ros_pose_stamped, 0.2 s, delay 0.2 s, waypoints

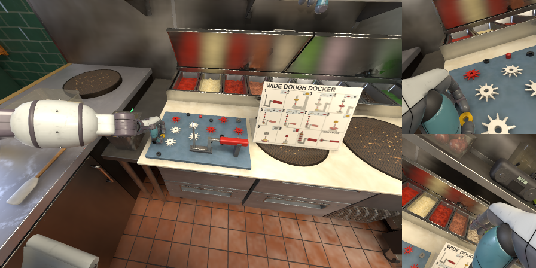R 682 -125 1461, 0 0 -100, 100 0 0, 119, tips 21 -14 152, 30 130 154, 6 130 155. L 597 342 923, 11 -27 -96, -97 -24 -4, 9, tips 24 -36 133, 26 -76 135, 9 -54 89. Base. Head 14 48. Camera 156 20 1501, 65 17 -74, 25 -97 0
right_pose: {position: {x: 0.6821, y: -0.1249, z: 1.4609}, orientation: {x: -0.707, y: -0.707, z: 0.001, w: 0.002}}
right_gripper: {position: 0.1190}
right_thumb: {thumb_x: 0.0213, thumb_y: -0.0136, thumb_z: 0.1519}
right_index: {index_x: 0.0300, index_y: 0.1296, index_z: 0.1536}
right_middle: {middle_x: 0.0057, middle_y: 0.1302, middle_z: 0.1545}
left_pose: {position: {x: 0.5971, y: 0.3418, z: 0.9230}, orientation: {x: 0.776, y: -0.613, z: 0.127, w: 0.074}}
left_gripper: {position: 0.0087}
left_thumb: {thumb_x: 0.0242, thumb_y: -0.0360, thumb_z: 0.1329}
left_index: {index_x: 0.0264, index_y: -0.0764, index_z: 0.1354}
left_middle: {middle_x: 0.0086, middle_y: -0.0538, middle_z: 0.0892}
base: {forward: 0.0000, left: 0.0000, turn_left: 0.000}
head: {pan: 0.253, tilt: 0.833}

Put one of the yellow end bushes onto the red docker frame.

right_pose: {position: {x: 0.6821, y: -0.1249, z: 1.4609}, orientation: {x: -0.707, y: -0.707, z: 0.000, w: 0.000}}
left_pose: {position: {x: 0.5893, y: 0.3003, z: 0.9850}, orientation: {x: 0.736, y: -0.660, z: 0.125, w: 0.083}}
left_gripper: {position: 0.0058}
left_thumb: {thumb_x: 0.0242, thumb_y: -0.0380, thumb_z: 0.1320}
left_index: {index_x: 0.0264, index_y: -0.0745, index_z: 0.1334}
left_middle: {middle_x: 0.0086, middle_y: -0.0540, middle_z: 0.0826}
base: {forward: -0.0005, left: -0.0002, turn_left: 0.000}
head: {pan: 0.252, tilt: 0.830}
